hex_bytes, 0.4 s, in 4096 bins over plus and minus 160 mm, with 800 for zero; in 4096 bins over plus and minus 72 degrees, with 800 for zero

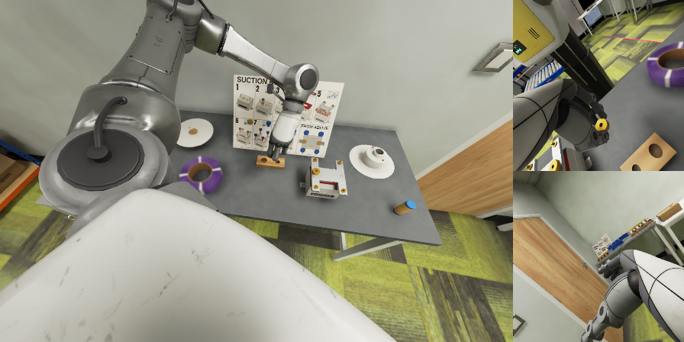R 576 291 -110, 34 17 92, 94 -6 -34, 104, tips 9 -10 133, 25 112 135, 7 113 135, -11 113 131. L 65 464 384, -3 100 2, 36 -1 93, 17, tips 16 -32 134, 26 -66 136, 6 -66 135, -11 -47 60. Base. Head 38 57. Camera 617, 0 84 55, 100 0 0

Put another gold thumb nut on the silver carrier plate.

8008008008008008000008008008008008008008008008008008008003488427BC80A7FE5B4F8A7FF7F880C800800800800800800800800800800800800800800
